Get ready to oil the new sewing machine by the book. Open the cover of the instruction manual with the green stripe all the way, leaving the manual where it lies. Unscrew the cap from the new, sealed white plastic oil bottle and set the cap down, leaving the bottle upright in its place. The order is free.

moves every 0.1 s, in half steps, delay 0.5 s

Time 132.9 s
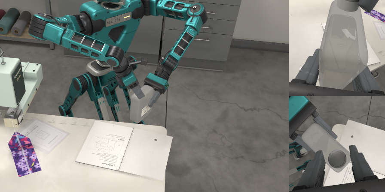C538 R512729544548587515530500405046e416666555 L517750553450551430419500558053e577687648

R498478500530574524500e525460518
R498486500532584525500e527468516
R498486500532588525500e521488505
R498486498530590526500e515502496
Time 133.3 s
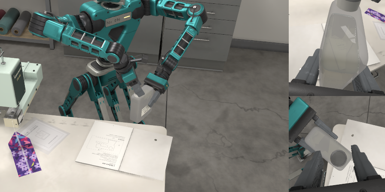C538 R512725544546587514519506402052e416664556 L517750553450551430419500558053e577687648

R498488498528592524500e517504493
R498488500526594524500e520502497
R500488502524594523500e522502497
R502492502520594521500e524504496
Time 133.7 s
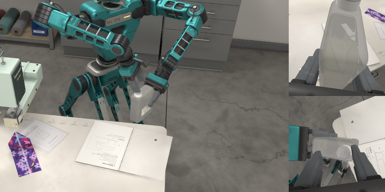C538 R512720544538592511461527412052e421656560 L517750553450551430419500558053e577687648

R500500502518594522500e524502498
R500506500515594520500e524502498
R500512500511596519500e524504496
R498514500509598519500e524504496
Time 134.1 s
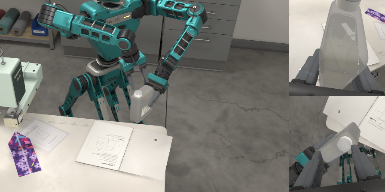C538 R511717544527596508410528466052e425657559 L517750553450551430419500558053e577687648

R496514501507596517500e524502498
R496514501504594515500e525494504
R496514499502590516500e524500500
R498512498500576512500e517512493
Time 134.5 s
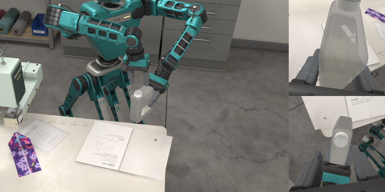C538 R511718544516599505408513537052e430657558 L517750553450551430419500558053e577687648

R498508500499554508500e511516490
R498504500499530504500e505510495
R500502500500512502500
R500500502
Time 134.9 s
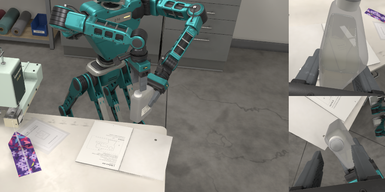C538 R511721544505600501456501590052e435657558 L517750553450551430419500558053e577687648

hold
hold
hold
R500510500500500498496
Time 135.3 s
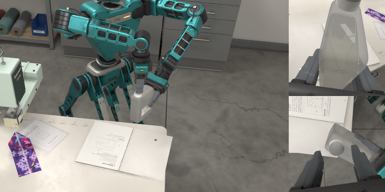C538 R510723544500600500489500599052e438660557 L517750553450551430419500558053e577687648

R500520500
R498530498
R498534498
R498528500
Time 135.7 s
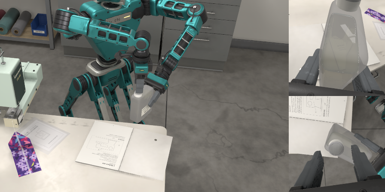C538 R510723544500600500490500599052e438660557 L517750553450551430419500558053e577687648

R500516500
R500508500
hold
hold
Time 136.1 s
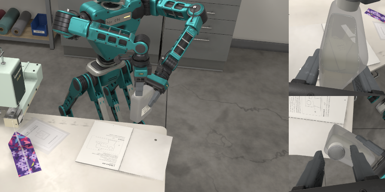C538 R510728544500600500490500599048e438661556 L517750553450551430419500558053e577687648

R500498500500500500460
R500498500500500500460
R500500500500500500460
hold
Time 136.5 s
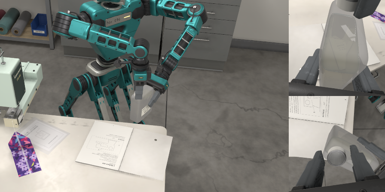C538 R510731544500600500490500599048e438662555 L517750553450551430419500558053e577687648

hold
hold
hold
R500498502500500500460
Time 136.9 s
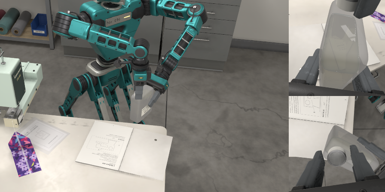C538 R510731544500600500490500599048e438662555 L517750553450551430419500558053e577687648

R500498502500500500464
hold
hold
R500500500
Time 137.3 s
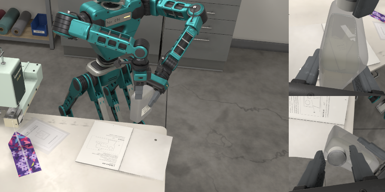C538 R510731544500600500490500599040e438662555 L517750553450551430419500558053e577687648

hold
hold
R500500500500482500500e499508494 L500498500498502500500
R500500502500460500500 L500496500498504500500
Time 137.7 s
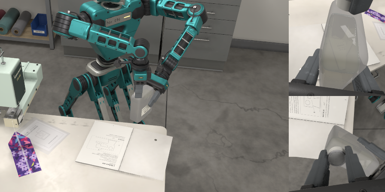C538 R510731544500600500490500599030e438662555 L517750553450551430419500558053e577687648

R498500502500428500500 L500496500500510500500
R498498502500402502500e496520490 L502496498500516502500
R500500502500392502500 L504498497500516502500
R502500502500392500500 L504498497500514502500
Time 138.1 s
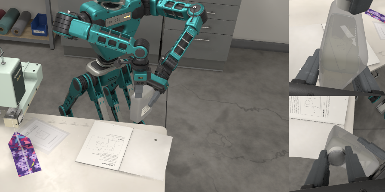C538 R510731544500600500488500599030e438662555 L517750553450551430419500558053e577687648

R500498502500394500500e498518490 L501496496498512500500
R500500502500394500500 L504498497498512500500
R500502502500394500500 L503498495500512500500
R500500502500394500500e499516494 L503498495500512500500
